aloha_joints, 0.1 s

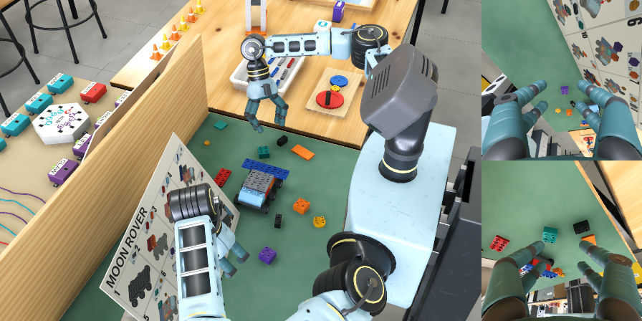R joints 97 66 -102 85 -64 97 -27, 433 -344 991, -32 30 -90, -70 -71 1, 49, tips 18 -33 131, 19 33 131, -19 33 131, -19 -33 131. L joints 123 70 -104 131 -59 86 41, 331 183 1095, -8 -25 -97, 95 -32 0, 43, tips 19 30 131, 19 -29 131, -19 -30 131, -19 30 131. Torso joints 717. Base. Camera 39 718 1973, 29 -64 -71, -92 -39 -3
[2.151, 1.230, -1.807, 2.279, -1.031, 1.506, 0.723, 0.39, 0.019, 0.030, 0.131, 0.019, -0.029, 0.131, -0.019, -0.030, 0.131, -0.019, 0.030, 0.131, 1.698, 1.159, -1.785, 1.477, -1.111, 1.698, -0.478, 0.44, 0.018, -0.033, 0.131, 0.019, 0.033, 0.131, -0.019, 0.033, 0.131, -0.019, -0.033, 0.131, 0.717, 0.000, 0.000, 0.000]

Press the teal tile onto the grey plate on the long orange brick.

[2.151, 1.229, -1.807, 2.278, -1.032, 1.506, 0.723, 0.39, 0.019, 0.030, 0.131, 0.019, -0.029, 0.131, -0.019, -0.029, 0.131, -0.019, 0.031, 0.131, 1.691, 1.277, -1.763, 1.543, -1.054, 1.569, -0.145, 0.45, 0.018, -0.033, 0.131, 0.019, 0.034, 0.131, -0.019, 0.034, 0.132, -0.019, -0.034, 0.132, 0.717, 0.000, 0.000, 0.000]
